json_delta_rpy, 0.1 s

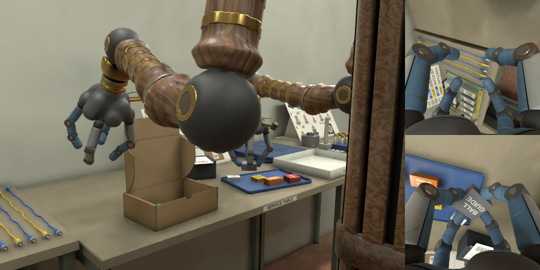R 581 -306 109, 0 -1 -100, 70 71 0, 46, tips 0 -32 178, 33 0 179, 0 34 178, -33 0 178. L 569 282 241, 50 3 -87, -57 -74 -35, 70, tips 0 45 179, 45 0 179, 0 -44 179, -44 0 178. Base. Camera -329 709 442, 74 -65 -17, -66 -75 0

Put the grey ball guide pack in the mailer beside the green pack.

{"right": {"position": {"x": -9.5, "y": 27.8, "z": 1.5}, "rotation": {"roll": 0.0, "pitch": 0.0, "yaw": -0.5}, "grip": 0.16}}
